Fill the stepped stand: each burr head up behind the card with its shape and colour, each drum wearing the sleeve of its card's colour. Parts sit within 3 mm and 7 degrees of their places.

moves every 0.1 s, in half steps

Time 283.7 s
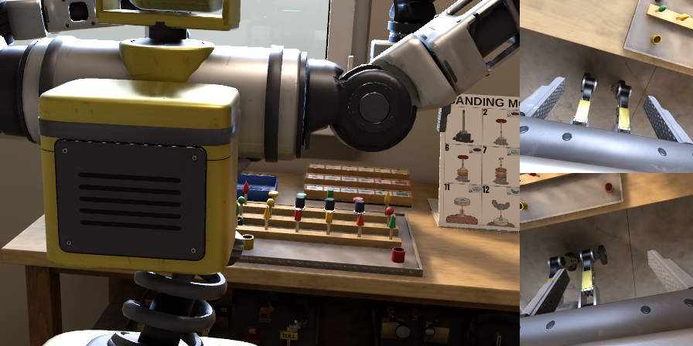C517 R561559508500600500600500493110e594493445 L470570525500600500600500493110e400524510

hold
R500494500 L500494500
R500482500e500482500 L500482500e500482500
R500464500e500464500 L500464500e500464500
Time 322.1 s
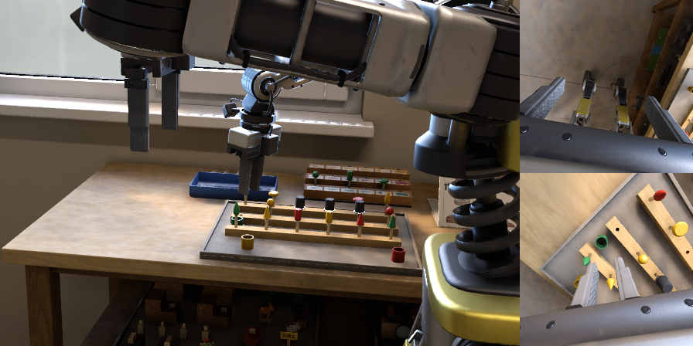C517 R500606566492600505558500582024e571526585 L473553454500600500516500599110e482507383

R467500466e460508497
R476500476500498500500
R487504485
R493506492
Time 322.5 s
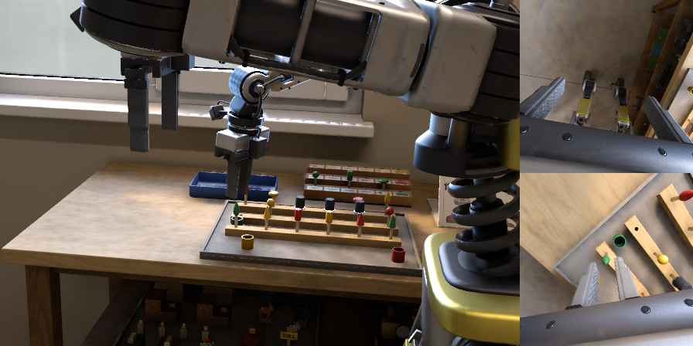C517 R496606562492600505556500583024e564528584 L473553454500600500516500599110e482507383

hold
hold
hold
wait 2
R500514498
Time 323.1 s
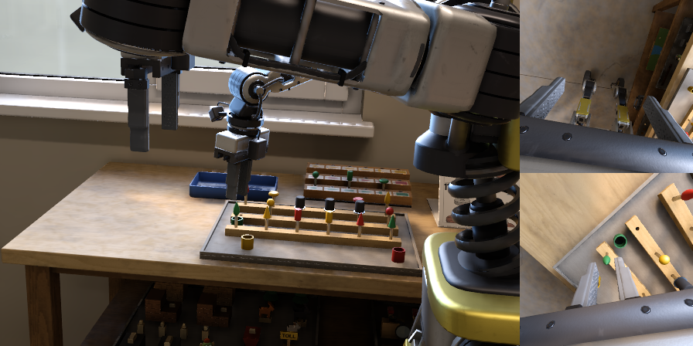C517 R496607561492600505556500583024e563528584 L473553454500600500516500599110e482507383

R500530498
R500540498
R500538500
R502528500
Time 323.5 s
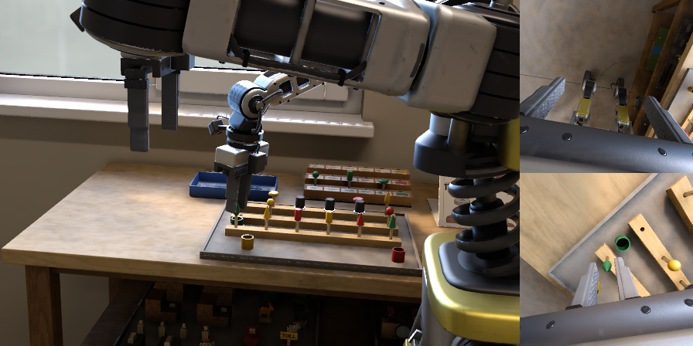C517 R496614561492600505556500583024e561531584 L473553454500600500516500599110e482507383

R500516500
R500508500
hold
hold
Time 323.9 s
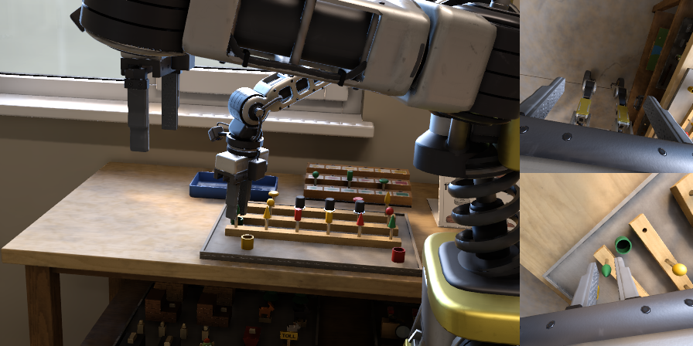C517 R496616561492600505556500583024e561532584 L473553454500600500516500599110e482507383

R500500500500500500483
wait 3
R500500500500500500495
hold
hold
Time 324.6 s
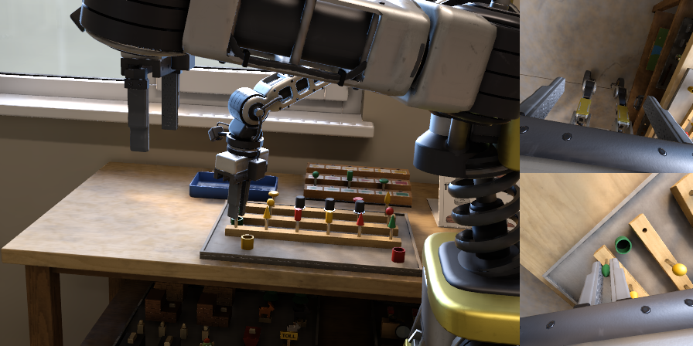C517 R496616561492600505556500583011e561532584 L473553454500600500516500599110e482507383

R500490500
R500480500
R500462500
R504446504500502500500
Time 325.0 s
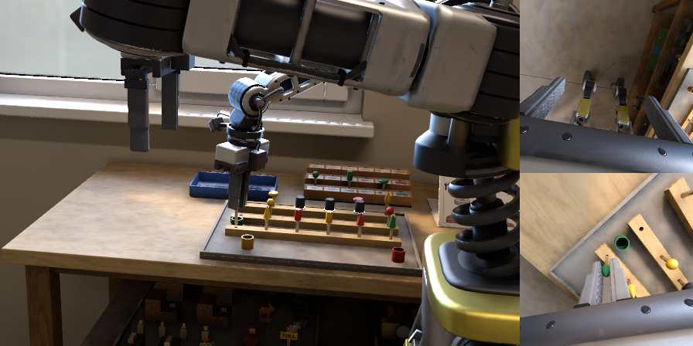C517 R496610561492600505556500583011e562530584 L473553454500600500516500599110e482507383

R514440521500508500500
R527444538500512500500
R543458559500518500500
R556472574500522500500
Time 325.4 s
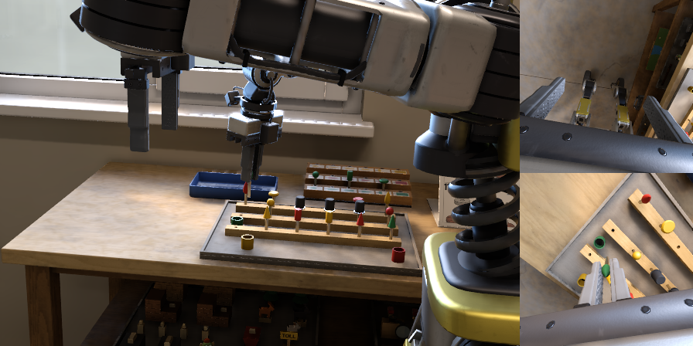C517 R503600571492599506565500576011e572524585 L473553454500600500516500599110e482507383

R563486581500524500500
R565494583500528498500
R563500585500530498500
R563500585500530500500
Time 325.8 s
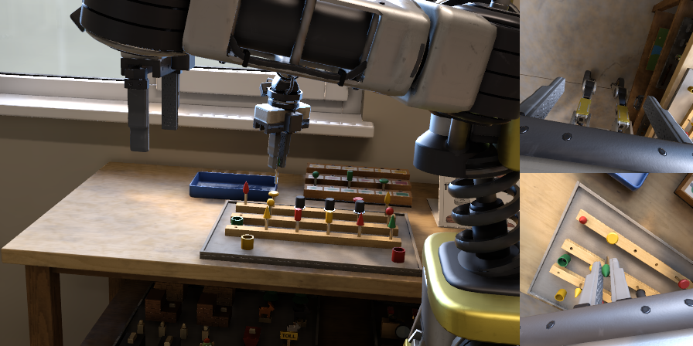C517 R517598590494600507580500561011e586518584 L473553454500600500516500599110e482507383

R565500583500530500500e547486488
R563500583500530500500e537494489
R563502583500530500500
R563502583502530500500
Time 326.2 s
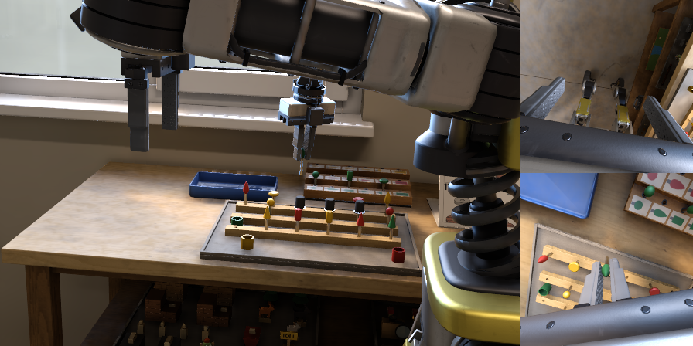C517 R531598608496600508591501541011e595515581 L473553454500600500516500599110e482507383

R563502583502528500500
R563506581500526498500
R556514576500522500500
R549522566502518500500
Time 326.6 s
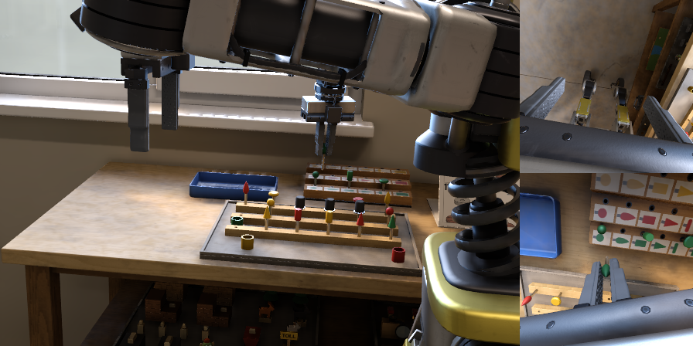C517 R543600623497600509597500525011e597514580 L473553454500600500516500599110e482507383

R540530553502514500500
R531536540500510498500
R518536525500506500500
R507534511
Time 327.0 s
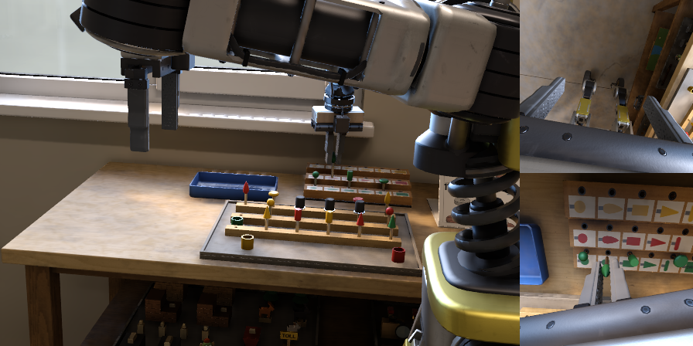C517 R550607633498600509599500517011e593516582 L473553454500600500516500599110e482507383

R504524504
R502514502
R500508500
hold
